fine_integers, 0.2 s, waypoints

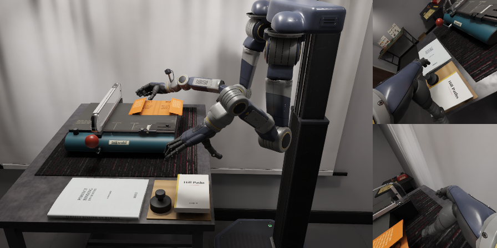R 638 -326 82, 74 40 -54, 55 -82 15, 96, tips 15 -12 123, 21 106 124, 4 106 125, -13 107 122, -28 104 102. L 368 386 141, 0 0 -100, -100 1 0, 96, tips 15 35 108, 21 -129 108, 4 -130 109, -13 -129 106, -31 -123 86. Base. Camera 366 1278 690, 2 -90 -43, -100 -3 0
63763,-32597,8169,-24838,-8715,-14126,9600,1531,-1194,12263,2097,10572,12415,398,10635,12531,-1252,10672,12162,-2812,10438,10221,36797,38566,14147,-22074,22351,13,9600,1475,3511,10781,2092,-12863,10786,430,-12956,10850,-1289,-12902,10560,-3080,-12286,8619,0,0,0

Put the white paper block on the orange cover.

63774,-32610,8162,-24833,-8711,-14130,9600,1455,-1211,12298,2135,10512,12446,393,10631,12533,-1256,10665,12164,-2815,10434,10224,36798,38564,14141,-22095,22302,23,9600,1503,3615,10616,2127,-12897,10770,441,-13000,10824,-1227,-13061,10425,-3091,-12481,8347,-1,3,0
